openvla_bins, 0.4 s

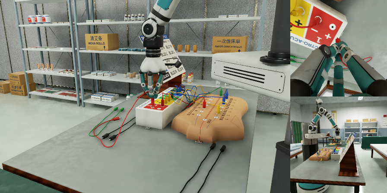R 33 -11 946, 1 96 27, -80 18 -58, 0, tips 0 -6 148, 9 -1 151, 4 7 147, -6 8 148, -9 -2 151. Base. Camera 395, -1 -96 -27

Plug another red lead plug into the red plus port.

137 127 131 128 128 128 0 128 126 130 131 127 130 130 130 130 126 130 130 125 127 130 128 128 128
